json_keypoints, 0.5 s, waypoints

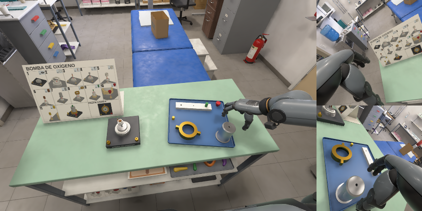R 444 -390 138, 1 0 -100, 86 51 1, 79, tips 17 -1 124, 28 94 124, 6 95 125, -13 40 67. L 358 422 456, -1 0 -100, -95 -30 1, 96, tips 17 13 122, 29 -106 123, 6 -107 125, -18 -107 121. Base. Head -8 50. Camera 126 -11 679, 63 -9 -77, -14 -99 0
{"right": {"points": [442.9, -390.3, 258.0, 401.1, -415.8, 137.7, 486.2, -364.7, 138.3], "thumb": [17.0, -1.0, 123.7], "index": [27.9, 94.3, 124.3], "middle": [5.6, 95.1, 124.7], "ring": [-13.1, 40.2, 66.8]}, "left": {"points": [359.3, 421.9, 575.7, 303.1, 404.4, 456.1, 413.7, 439.3, 455.2], "thumb": [16.9, 12.7, 121.9], "index": [29.1, -106.0, 123.5], "middle": [5.6, -106.9, 124.6], "ring": [-18.0, -107.0, 121.0]}, "base": [0.0, 0.0, 0.000], "head": [-0.138, 0.879]}

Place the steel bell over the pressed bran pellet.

{"right": {"points": [434.5, -374.9, 205.7, 392.7, -400.8, 85.5, 477.9, -349.6, 85.9], "thumb": [17.1, -1.3, 123.7], "index": [28.1, 94.3, 124.3], "middle": [5.6, 95.1, 124.8], "ring": [-13.1, 40.5, 67.1]}, "left": {"points": [359.4, 422.3, 575.6, 303.2, 404.8, 456.0, 413.8, 439.7, 455.1]}, "head": [-0.136, 0.878]}
